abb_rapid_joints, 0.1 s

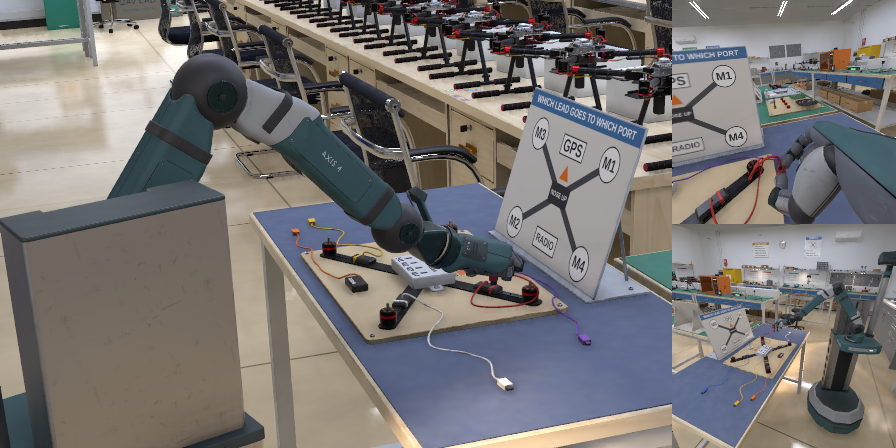R joints 95 28 109 -15 60, 39 -658 89, 47 -56 -68, -75 -66 2, 3, tips 17 33 106, 18 58 109, 6 45 62. Torso joints 529. Base. Camera -1237 391 705, 82 -49 -30, -53 -85 -6
MoveAbsJ [95.0,28.5,108.9,-15.3,59.5], vmax, fine, tool0;
g_MoveTo 3.5;
Set_thumb [16.6,33.1,106.3];
Set_index [18.2,57.8,108.7];
Set_middle [6.4,45.3,62.4];
Set_torso [529.5];
Set_base [0.0,0.0,0.0];

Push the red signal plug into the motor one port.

MoveAbsJ [94.8,28.5,108.9,-15.3,59.5], vmax, fine, tool0;
g_MoveTo 0.0;
Set_thumb [16.1,34.9,104.5];
Set_index [19.1,51.5,105.5];
Set_middle [6.5,45.4,62.4];
Set_base [-47.2,-1.9,5.1];
